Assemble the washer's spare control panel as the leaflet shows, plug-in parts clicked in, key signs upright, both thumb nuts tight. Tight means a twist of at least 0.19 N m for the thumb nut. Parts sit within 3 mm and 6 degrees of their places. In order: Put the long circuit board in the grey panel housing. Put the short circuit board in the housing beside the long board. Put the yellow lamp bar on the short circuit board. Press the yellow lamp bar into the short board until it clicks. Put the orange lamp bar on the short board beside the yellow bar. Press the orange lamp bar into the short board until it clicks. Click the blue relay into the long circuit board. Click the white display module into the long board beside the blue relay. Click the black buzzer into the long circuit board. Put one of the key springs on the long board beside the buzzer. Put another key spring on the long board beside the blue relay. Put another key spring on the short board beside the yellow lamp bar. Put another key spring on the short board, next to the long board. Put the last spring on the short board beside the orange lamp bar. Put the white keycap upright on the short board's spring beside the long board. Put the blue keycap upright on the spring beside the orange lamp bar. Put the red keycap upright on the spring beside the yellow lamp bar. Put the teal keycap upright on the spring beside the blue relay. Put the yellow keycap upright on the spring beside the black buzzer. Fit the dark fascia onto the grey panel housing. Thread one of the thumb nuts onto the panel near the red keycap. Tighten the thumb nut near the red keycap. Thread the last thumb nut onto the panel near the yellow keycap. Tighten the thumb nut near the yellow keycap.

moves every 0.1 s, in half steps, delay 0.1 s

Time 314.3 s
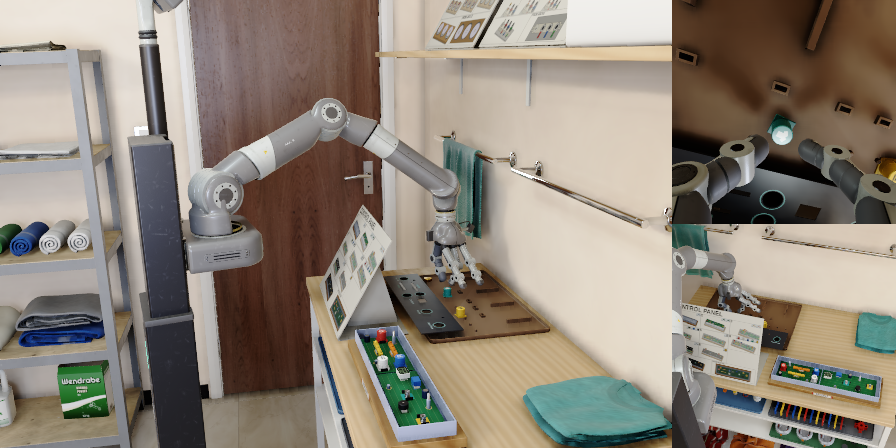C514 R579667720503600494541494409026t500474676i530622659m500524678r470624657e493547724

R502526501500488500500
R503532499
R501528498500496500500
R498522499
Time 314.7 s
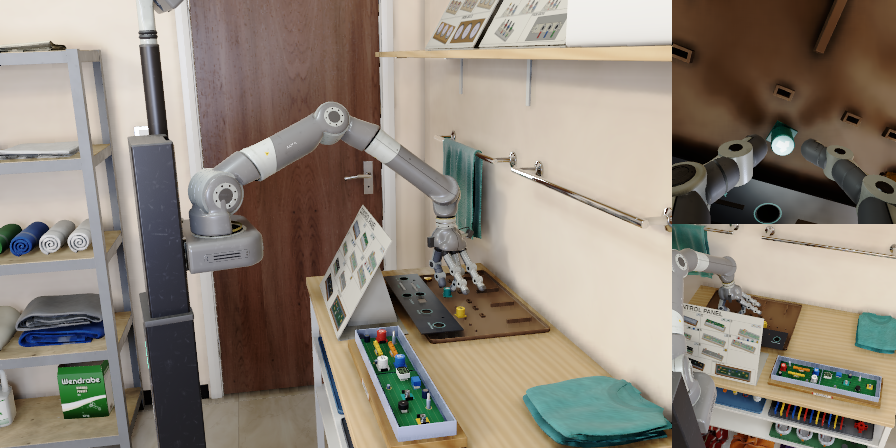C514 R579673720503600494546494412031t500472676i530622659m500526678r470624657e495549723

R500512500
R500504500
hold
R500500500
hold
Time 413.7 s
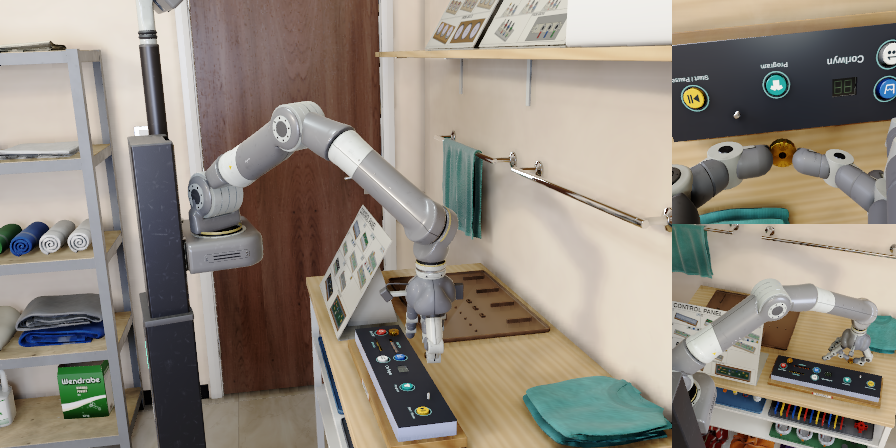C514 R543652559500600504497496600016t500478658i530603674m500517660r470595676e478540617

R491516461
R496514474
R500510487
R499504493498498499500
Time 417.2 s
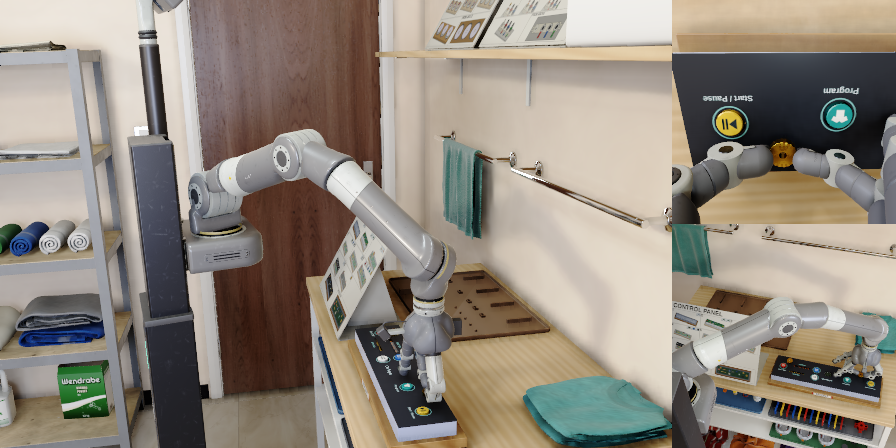C514 R541666548500600503491497600015t500479658i530599676m500518660r470620661e479554610

Ri500503498r500503497
hold
Ri500503498r500503497
Ri500503498
hold
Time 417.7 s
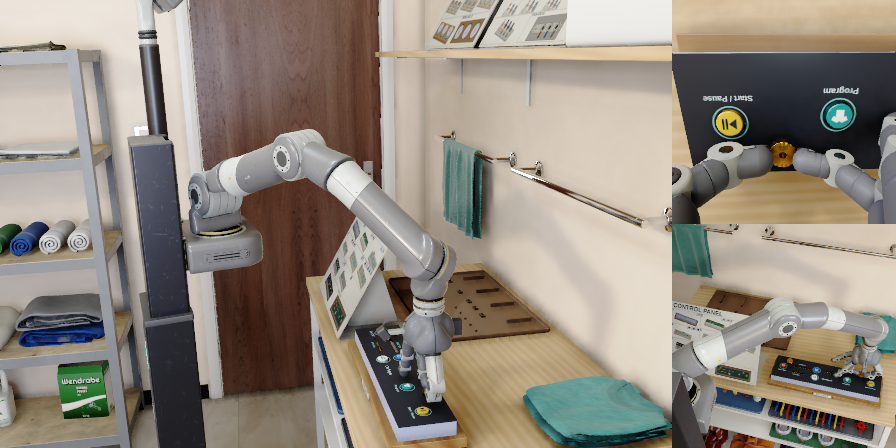C514 R541666548500600503491497600015t500479658i530597677m500518660r470624657e479554610

hold
R500502500509544500500
R499500497516588499500
R498500499512600499500i500503498
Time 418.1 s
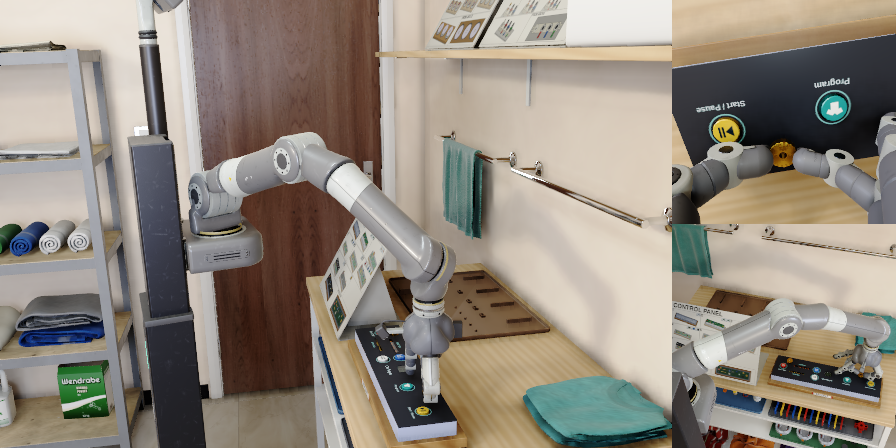C514 R541666548501600508514492599015t500479658i530595678m500518661r470626655e479555609

R500500500503600499500i500503498
R500500500501600498500i500503498
R500500500501598498500i500503498
R502500501500598500500i500503498
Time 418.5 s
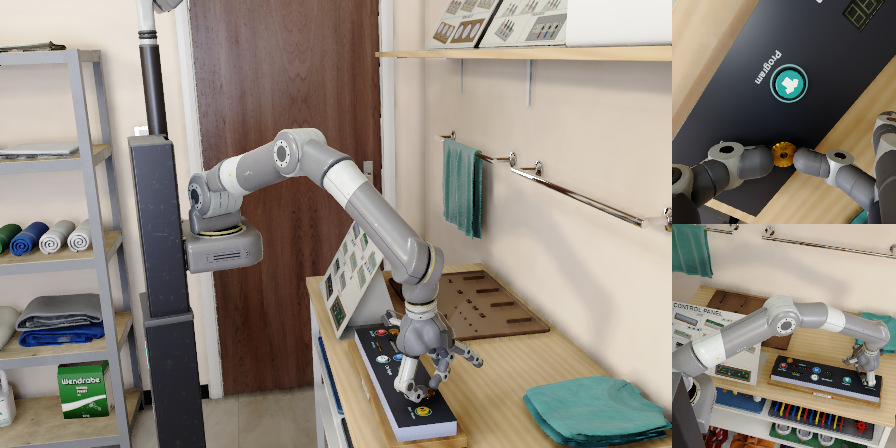C514 R541666548509599507579488560015t500479657i530592680m500518661r470626655e479552610

R502500501499598502500i500503498m500487493
R502500501500598500500e533488539
R500500500500598500500
R501500498500598500500
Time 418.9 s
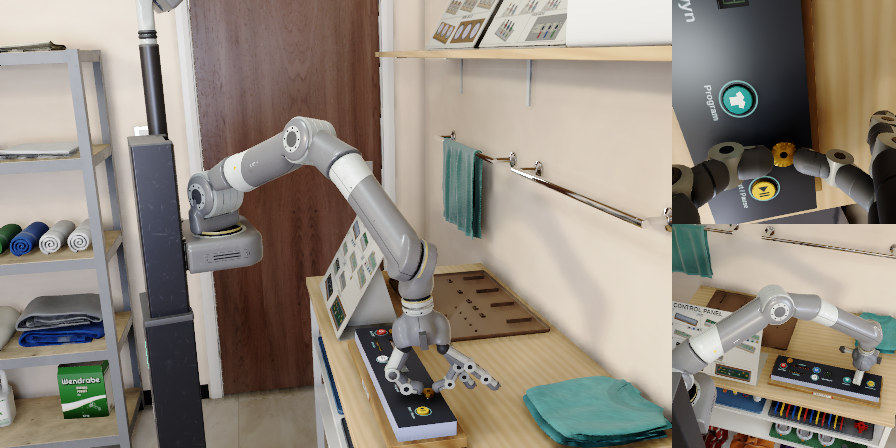C514 R541666548511599499599489488015t500479657i530588681m500518661r470626655e484548618

R501500498500598500500
R501500498500598500500
R501500498500596500500
R501502498498598499500
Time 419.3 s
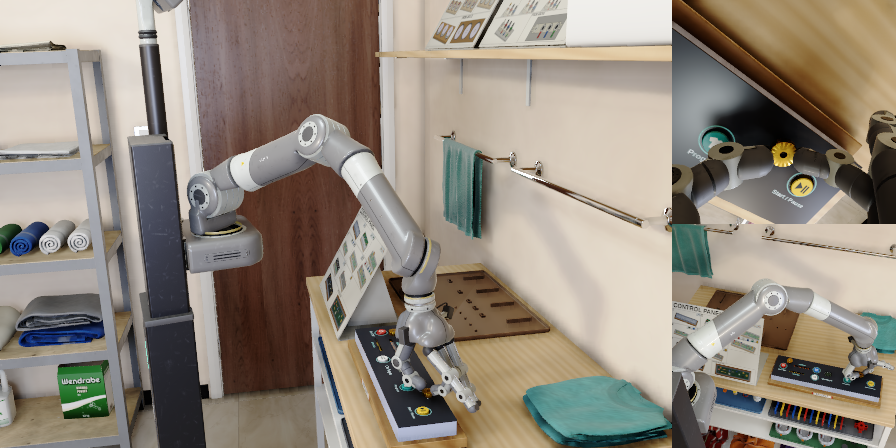C514 R541666548507599492562489422015t500479657i530588681m500518661r470626655e492549627

R501502498497598501500
R499500497499598502500
R499500497500600500500
R499502497500602500500
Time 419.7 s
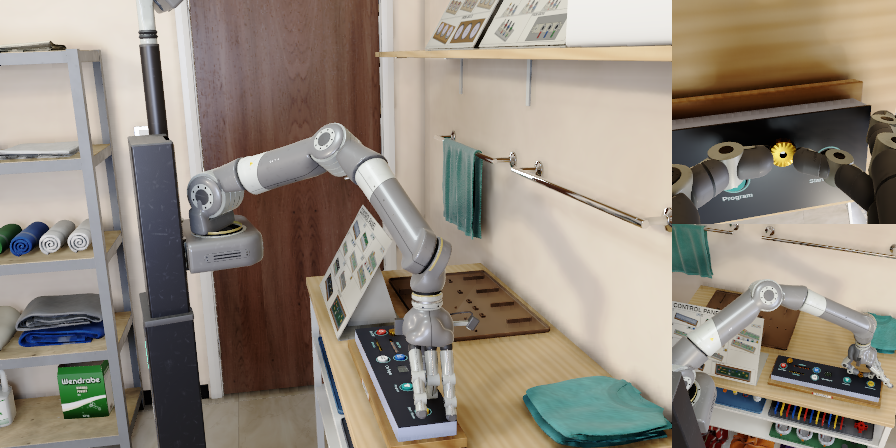C514 R541666547499599489491489401015t500479658i530588681m500517661r470626655e499555634

R499502497500604500500
R499502497500604500500
R498502499499602502500
R498500499499602502500
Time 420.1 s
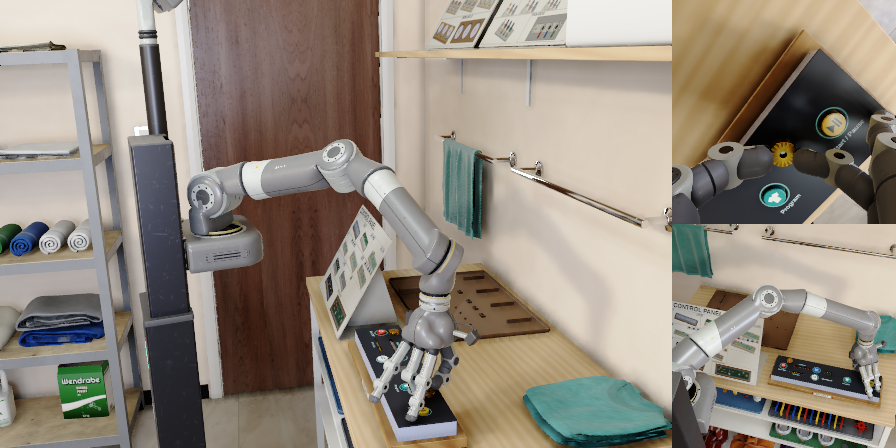C514 R541666548492599493422489439015t500479658i530588681m500517661r470626655e503565636

R498500499500604500500
R498502499500604500500e496542480
R498502499500602500500
R498502499500602500500
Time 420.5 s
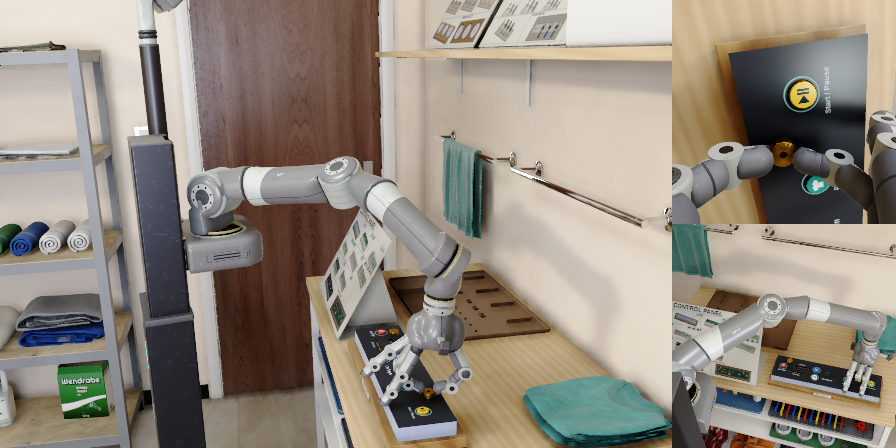C514 R541666548489599501402489514015t500479658i530588681m500518661r470626655e503575632

R498502499500604500500
R497502501500588500500
R497500501500544500500
R497500501502512501500
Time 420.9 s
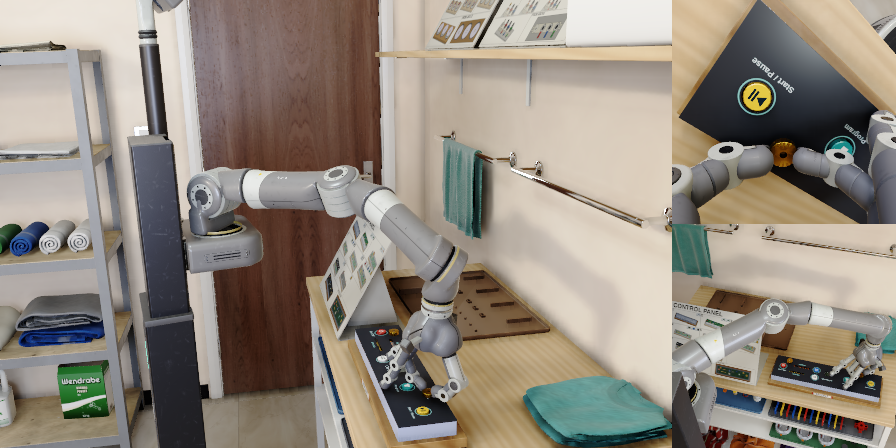C514 R541666548493599508433489574015t500479658i530588681m500518661r470626655e502579629

hold
R497502501500498500500
hold
hold
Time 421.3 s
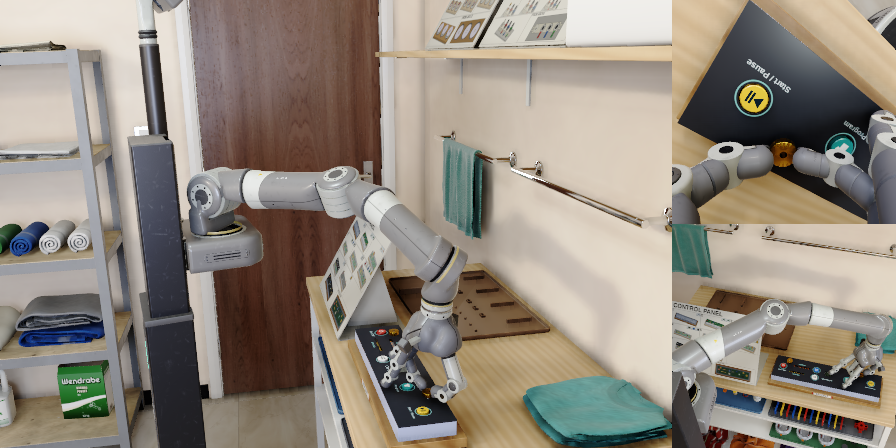C514 R541666548493599508434489575015t500479658i530588681m500517661r470626655e502579628

Rt500504498i500502499m500492496
R497500501500492500500t500501500i500501500m500499500
R497500501497456497500t500499500i500501500m500501500
R497500501493416490500t500497500m500503500e517468536
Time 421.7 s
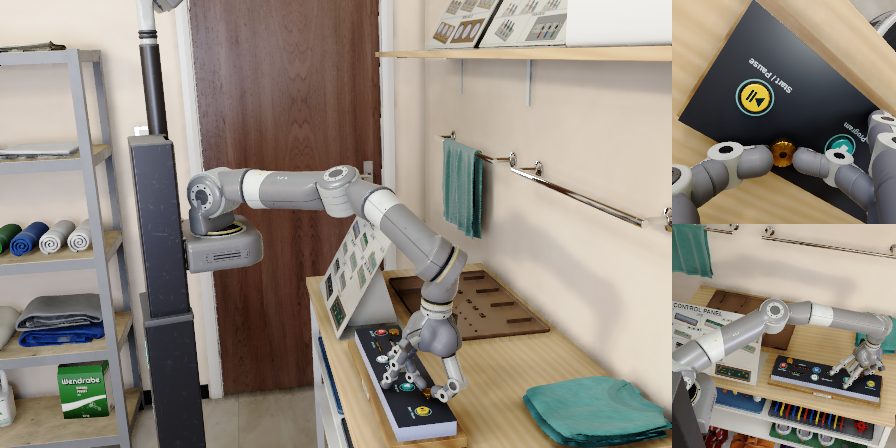C514 R541666548493599507429490570016t500479658i530587682m500518661r470626655e502579629

R497498501495398491500t500496500i500499500m500504500
R499498502499394497500t500496500i500499500m500505500
R500500500500394500500t500498500i500515492r500499501
R503500499500394500500i500519491
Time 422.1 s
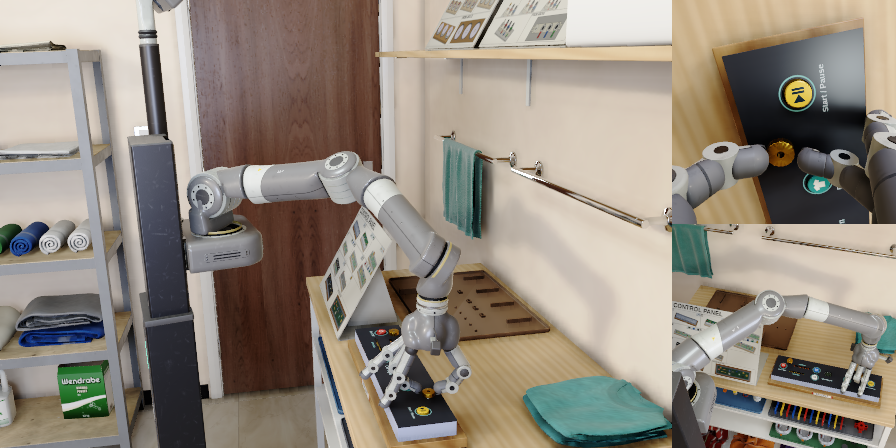C514 R540666547495600500400495499024t500475658i530585683m500522661r470626655e503572634

R503498499500394500500i500519490
R500498500500394500500i500514492
R500498500500394500500i500510494m500500499e491470500
R500498500500396500500i500514490
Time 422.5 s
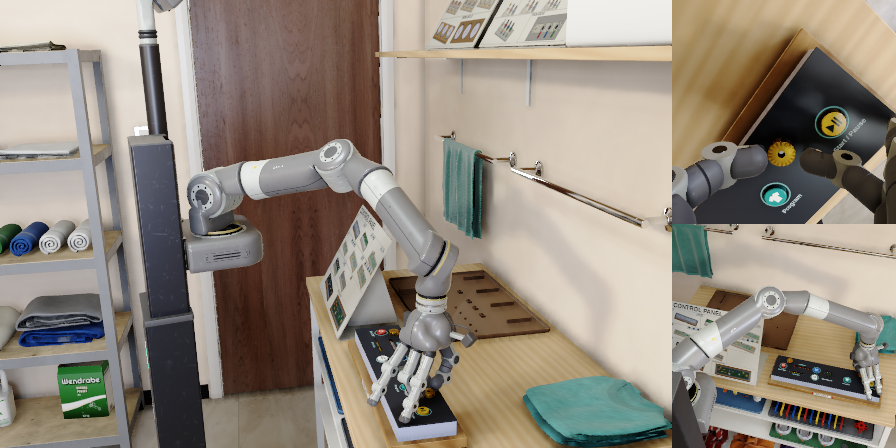C514 R541666547496600496433495426026t500474658i530602674m500523661r470625656e502565633

R500500500500396500500t500501500i500517488
R500500500500394500500
R500500500500394500500i500509493
R502498501500396500500i500505496
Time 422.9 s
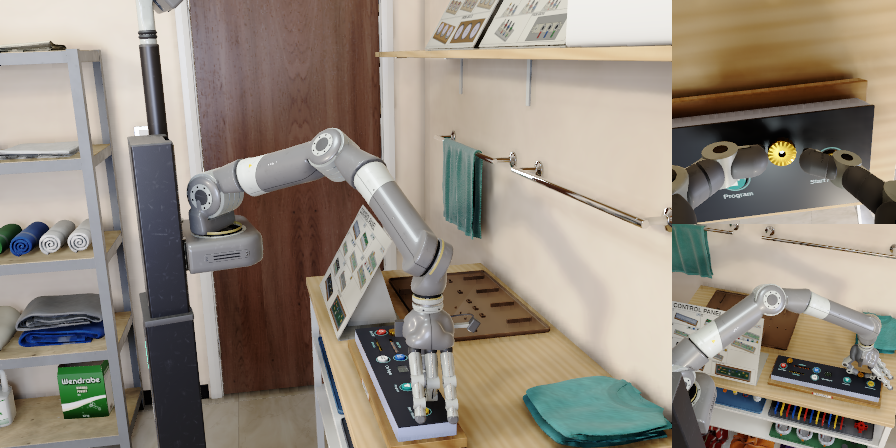C514 R541666547500600495510495401025t500475658i530617664m500523660r470625656e498558631

R500498500500396500500i500505496
R500498500500394500500i500505496
R500500500502394501500i500505495
R500500500502396501500
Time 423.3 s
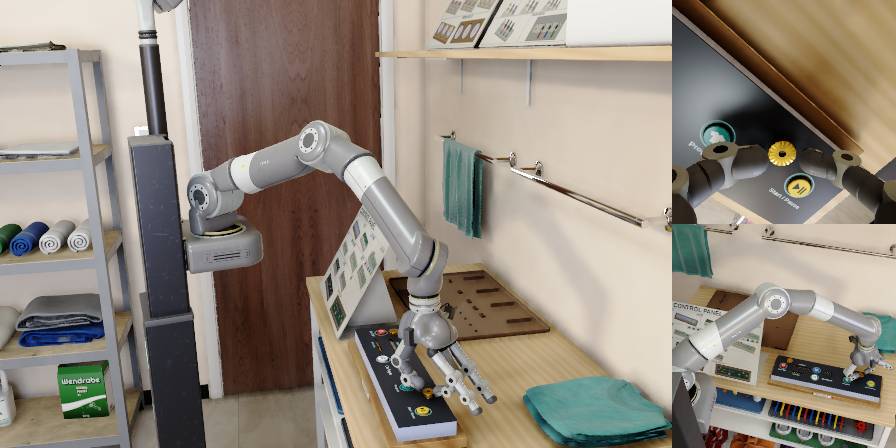C514 R541666547504600496573494432025t500475658i530621661m500523660r470625656e492552625

R500500500500396500500i500503497e479496475
R499498502500398500500
R499498502500400500500
R500500500500400500500
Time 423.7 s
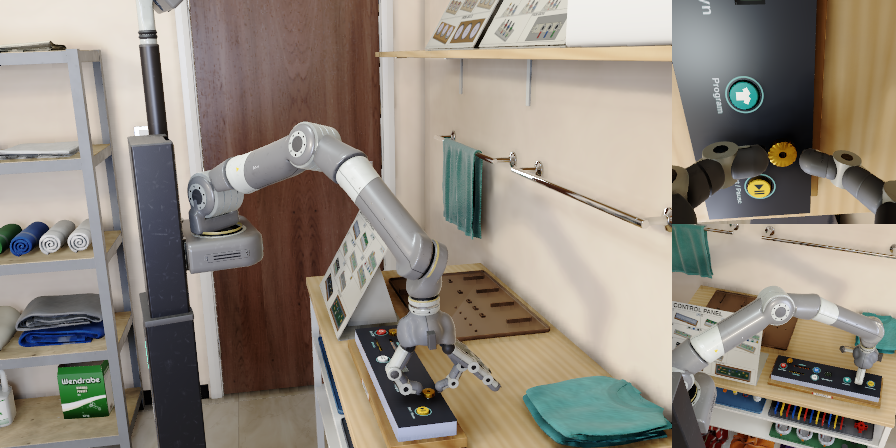C514 R541666548505600500598495517025t500475658i530625657m500523660r470625656e487551619

R500500500502400501500
R499500502502400501500
R500500500500400500500
R498500499500400500500
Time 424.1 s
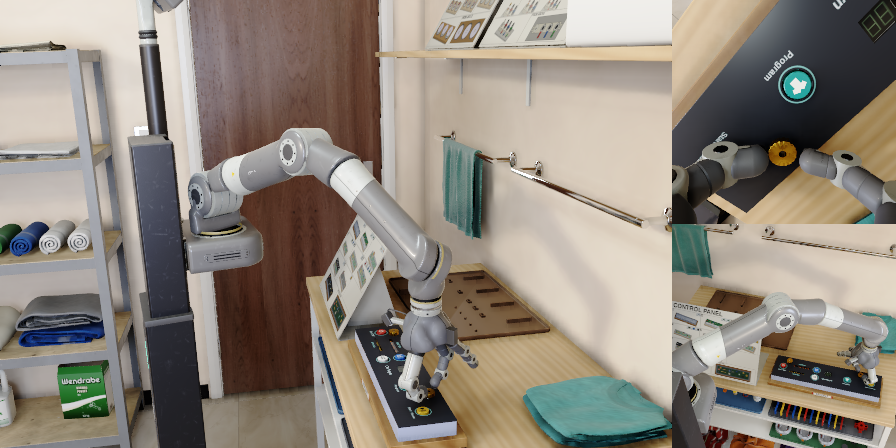C514 R541666548503600504557495582025t500475658i530625657m500523660r470625656e482553613

R498500499500400500500
R499502502500412500500
R499500502502452501500
R502500501502488501500
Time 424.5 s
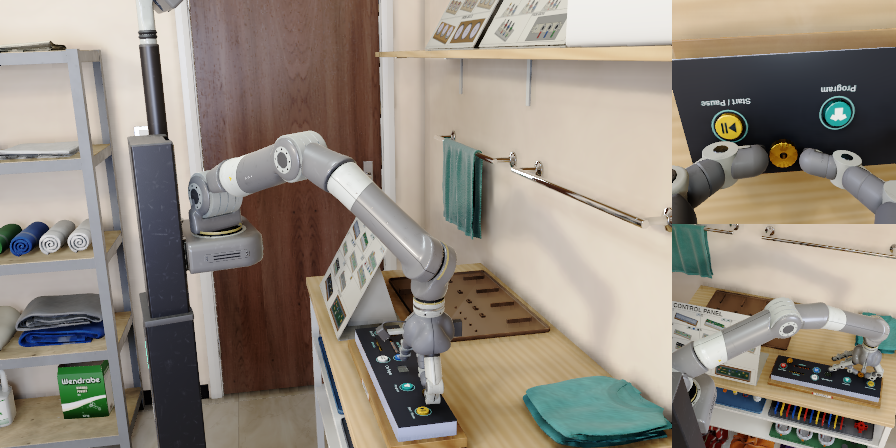C514 R541666548500600505492495600025t500475658i530625657m500523660r470625656e479555609

R501500498500500500500
hold
Rt500505500m500495500
hold
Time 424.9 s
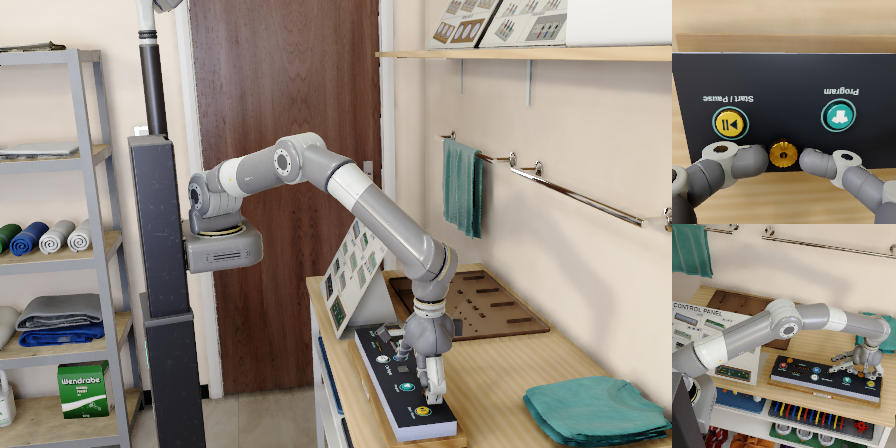C514 R541666548499600505490495599025t500475658i530625657m500523660r470625656e479555609

R499500502500502500500m500495500
Rt500503500m500495500
Rt500498500m500495500
R500500500500502500500t500500499i500499501m500497498r500499501
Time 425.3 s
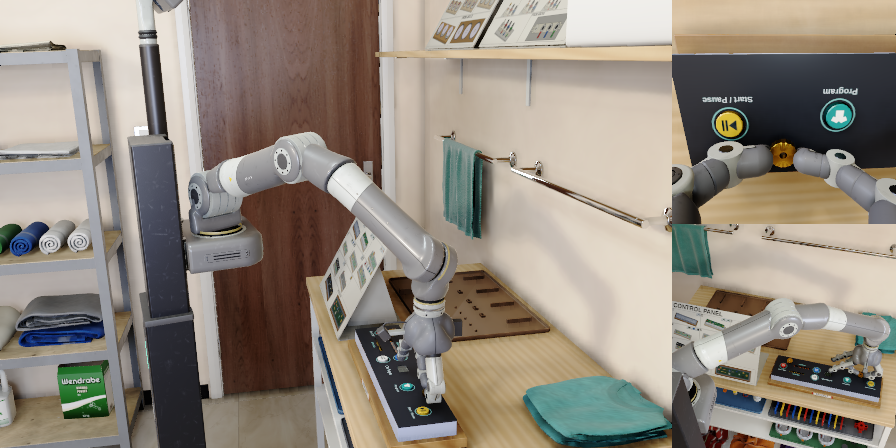C514 R541666548499600505491495599016t500479658i530625657m500518661r470625656e479555609

Rt500504497i500494505m500493495r500495505
Rt500507496i500493506m500488493r500493506
Rt500507496i500492506m500487493r500493506
Rt500508496i500492506m500486493r500492506
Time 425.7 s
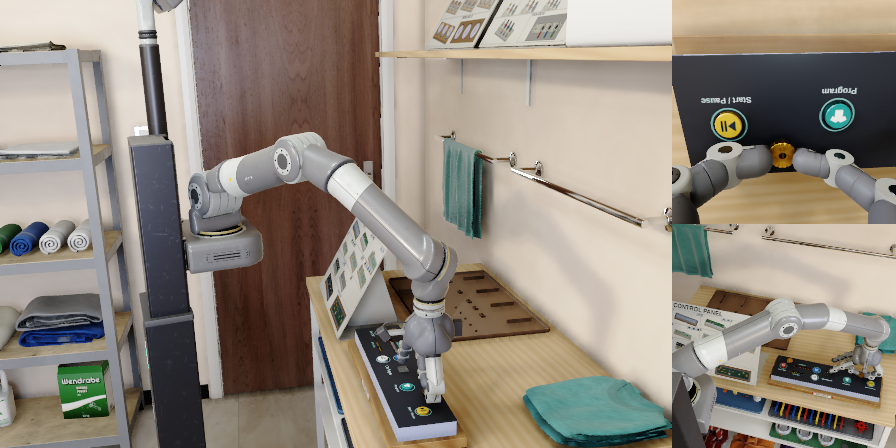C514 R541666548499600505492495600016t500478658i530619661m500517660r470620661e479555609

Ri500492506r500492506
Ri500508494r500507494
Ri500508494r500508494
Rt500508496i500508494
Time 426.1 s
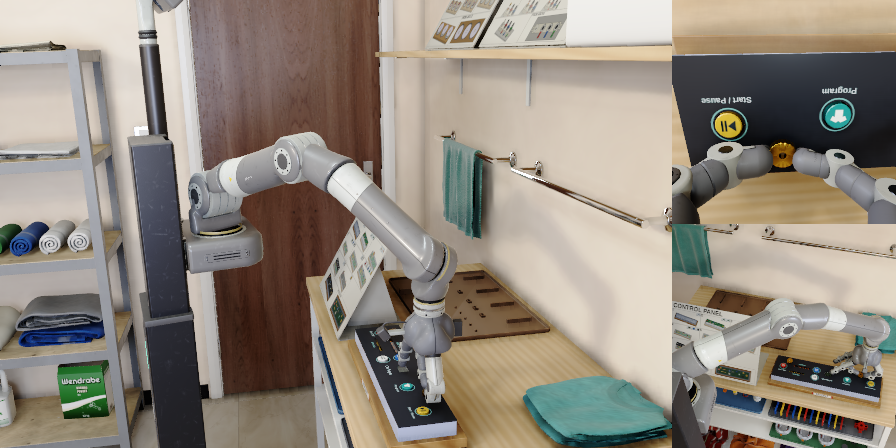C514 R541666548499600505492495600016t500479658i530618663m500517660r470618663e479555609

Ri500506495r500505495
Ri500505496r500503497
hold
Ri500503497r500503497
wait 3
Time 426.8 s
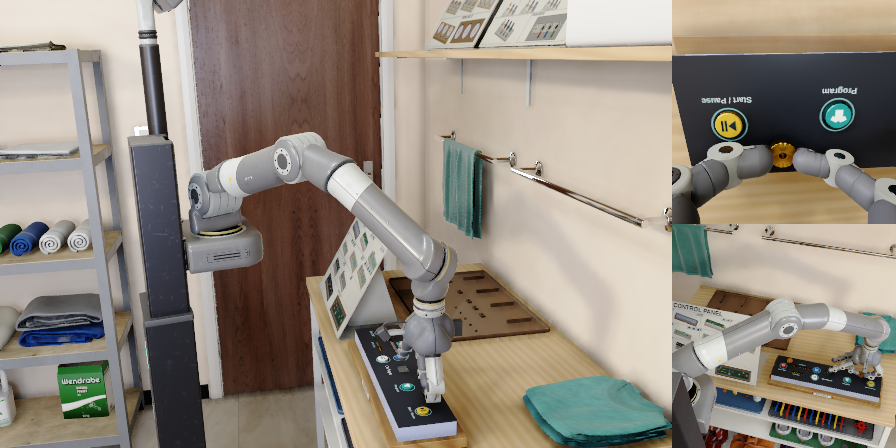C514 R541666548499600505492495600016t500479658i530625656m500518660r470621660e479555609

R502500501500544500500
R502498501500590500500
R502498501500604500500
R503500499500604500500e517488525
